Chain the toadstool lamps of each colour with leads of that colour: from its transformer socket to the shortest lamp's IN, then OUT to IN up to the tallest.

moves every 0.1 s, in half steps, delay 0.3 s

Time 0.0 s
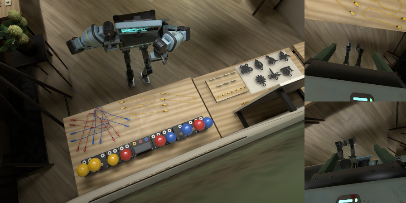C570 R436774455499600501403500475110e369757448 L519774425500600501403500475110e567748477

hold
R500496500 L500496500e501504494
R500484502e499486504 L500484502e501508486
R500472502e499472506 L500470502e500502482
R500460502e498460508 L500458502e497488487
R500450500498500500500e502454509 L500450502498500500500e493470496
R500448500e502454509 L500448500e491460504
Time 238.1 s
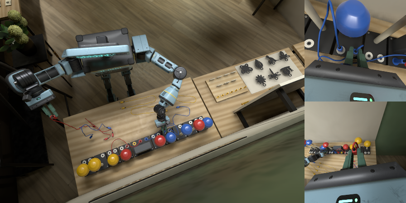C570 R386712302544562435417500444013e317737359 L538841309525574438407500463013e561775407

L499514504503500503500
R500500498
hold
L499516504
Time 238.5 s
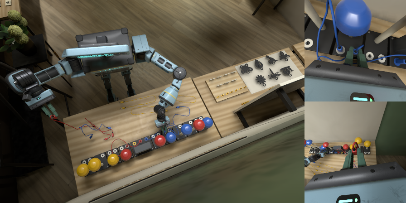C570 R386712303544562435417500444013e317737359 L538842309525574437407501463013e561776407

L499524504504500501500
L499534504
L499540504506500501500
L499544504
L499542506509500504500
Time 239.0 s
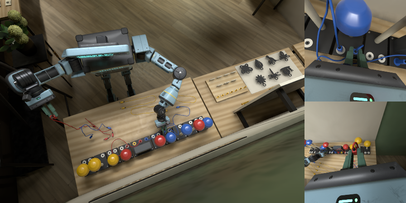C570 R386712303544562435417500444013e317737359 L538842309525574438407500463013e561777407

hold
hold
hold
hold
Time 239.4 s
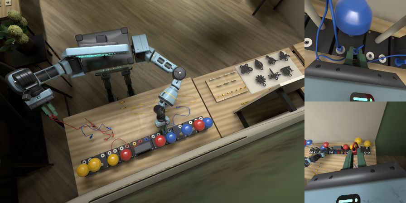C570 R385712303544562435417500444013e317737359 L538843309525574437407500463013e561777407

L499546506
L499548506
hold
L499546506
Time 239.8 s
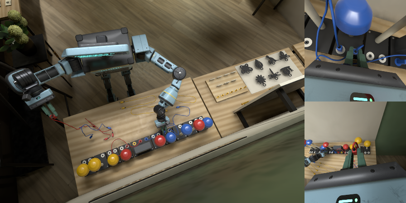C570 R385712303544562435417500444013e317737359 L538843309525574437407500463013e561777407

hold
hold
R507496496 L499534504
R509492496498498500500 L500522502505500503500
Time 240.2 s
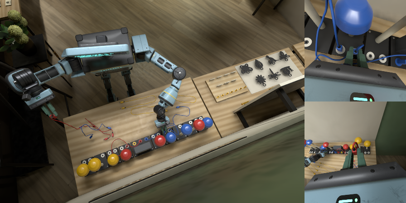C570 R385712303544562435417500444013e317737359 L538843309526574437407500463013e561778407

R515484499497498497500 L498510501
R517478504495498497500e503486503 L498500500502500500513e500490498
R520472509493496496500 L498498500
R523468514493496494500 L500498502
R529466515493496494500 L496490507
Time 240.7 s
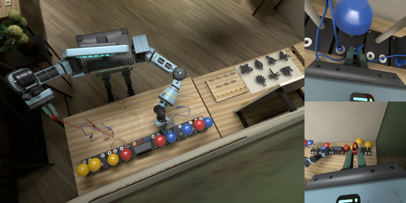C570 R387710303545561435417500444013e318736359 L538843309525574438407501463013e561778407

R533466516493496494500 L494478517500502502508
R533468516493494494500 L482460533500506500500
R533468516493494496500 L468446546500510500500
R531468516493496496500 L449442547498524500500
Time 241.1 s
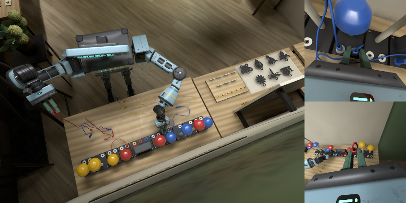C570 R392703306549556433419500441013e320733359 L538842310525575438407501463026e561776407

R531468516493496494500 L436446544496538499500
R532468514493494494500 L425452538496544499500e513474530
R534468514493494494500 L418458534496548499500
R534470514493496494500 L412464530496550499500
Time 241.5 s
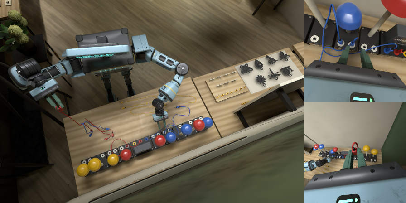C570 R400695309553551432421500438013e324729358 L530831318519574435404500473034e565772414

R533472516493496494500 L411470530498550501500
R531476516495494495500 L409474527498550501500
R531482516497494497500e514486503 L406478525496552501500e496484491
R531490516497496497500 L404484524495552503500e492482482
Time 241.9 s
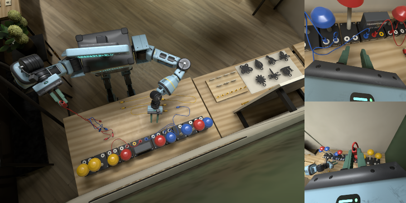C570 R407688313558545432424500435013e329725357 L513821326495572430400501508034e568767420

R533494516499496498500 L404486524497550503500
R532498514500494500500 L404488524498550501500
R526498512 L407494521498548501500
R522500510500496500500 L420496518497544503500
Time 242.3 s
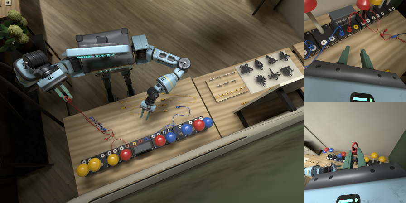C570 R414684317562541433426500433013e332723357 L492816332467569436411500545034e567764418

R517500508 L437498516497538503500e483488469
R511500505500498500500 L456500510498524501500e485490476
R507500504 L472500506500512500500
L485500503
